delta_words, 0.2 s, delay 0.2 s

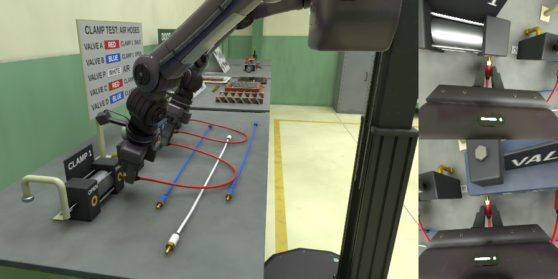R -140 335 958, -38 91 -18, 17 26 95, 14. L -188 335 706, -29 91 30, 19 -25 95, 14. Base. Camera 382, 0 32 95, 100 0 0

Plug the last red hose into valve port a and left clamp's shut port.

R left 13 away 2 tipaway 0 close 14 L left 13 away 2 tipaway 0 close 14 B500500500
